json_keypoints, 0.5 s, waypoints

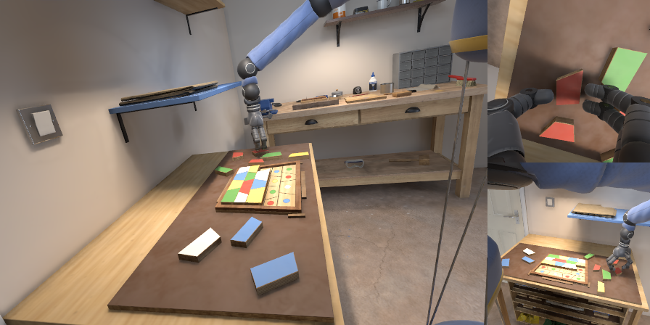R 565 -749 46, 1 0 -100, -3 100 0, 49, tips 0 -36 160, 15 35 161, -15 35 161. Base. Camera 718 419 388, -6 -94 -32, -98 11 -16
{"arm": {"points": [563.8, -748.6, 165.7, 565.5, -783.4, 45.8, 563.6, -714.7, 45.5], "thumb": [0.0, -36.5, 159.6], "index": [15.2, 34.7, 160.6], "middle": [-15.2, 34.7, 160.7]}, "base": [0.0, 0.0, 0.000]}

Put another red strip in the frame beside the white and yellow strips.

{"arm": {"points": [562.6, -749.6, 151.0, 563.8, -783.7, 31.0, 562.3, -715.5, 31.0], "thumb": [0.0, -36.4, 159.7], "index": [15.2, 34.9, 160.5], "middle": [-15.2, 34.8, 160.6]}, "base": [-0.1, 0.0, 0.000]}
